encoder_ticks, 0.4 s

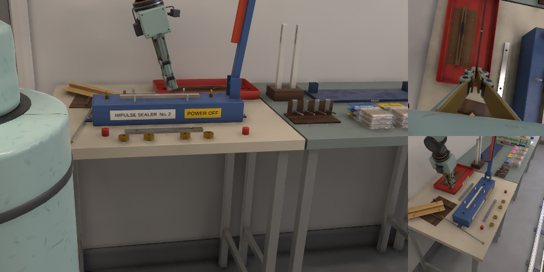R joints 19 56 89 -29 33 93, 853 -384 50, 0 -28 -96, -100 -4 1, 4. Torso joints 164. Base. Camera -530 -194 408, 91 -20 -36, -20 -98 4
2268,2689,3059,1712,2418,3109,4,164,0,0,2048

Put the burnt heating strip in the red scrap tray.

2271,2702,3058,1713,2403,3110,16,164,0,0,2048
